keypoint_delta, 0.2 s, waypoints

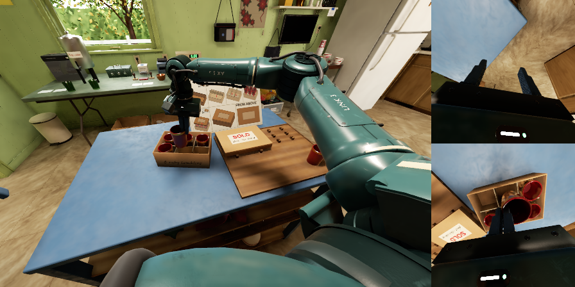R -113 306 437, -7 100 1, -100 -7 5, 4. L -480 276 137, -12 96 24, -75 7 -66, 68. Base. Head -27 40. Camera 473, 0 65 76, 100 0 0

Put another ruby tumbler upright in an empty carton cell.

R505523499494499500503499500 L500500500
